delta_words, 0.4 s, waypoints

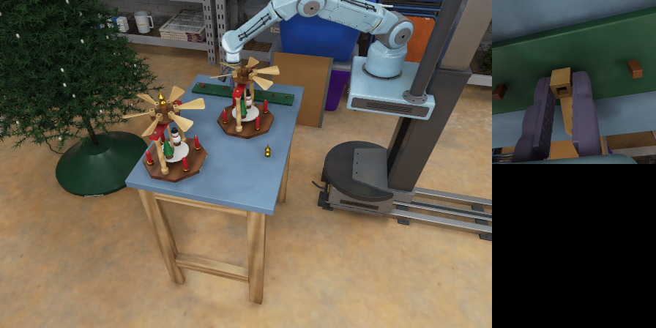R -65 787 1254, -2 100 -5, -97 0 25, 14. Base. Camera 1580, -1 71 71, 100 2 0

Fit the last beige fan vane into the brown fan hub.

R left 13 up 78 near 2 cw 22 close 14 B500500500
